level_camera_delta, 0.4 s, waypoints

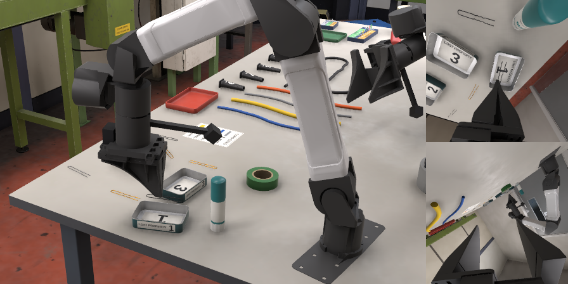R 333 467 1189, -83 27 -49, 39 -34 -85, 75. L -88 511 860, -4 100 2, -18 1 -98, 0. Camera 1413, 0 44 90, 100 -1 0

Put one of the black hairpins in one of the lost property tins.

R500500500 L500507494498501493500
